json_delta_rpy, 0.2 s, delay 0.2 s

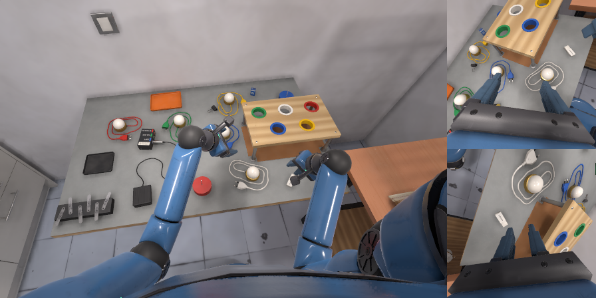R 437 -346 1012, 45 11 -89, 71 56 43, 30. L 550 -114 1083, 40 -53 -75, -91 -27 -31, 82. Base. Head -11 56. Camera 100 -13 1731, 54 -10 -83, -19 -98 0

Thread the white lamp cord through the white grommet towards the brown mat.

{"right": {"position": {"x": 2.8, "y": 9.1, "z": 3.1}, "rotation": {"roll": -5.1, "pitch": -1.2, "yaw": 14.1}}, "left": {"position": {"x": -13.4, "y": -14.8, "z": -14.2}, "rotation": {"roll": -4.3, "pitch": 1.0, "yaw": 0.5}}}
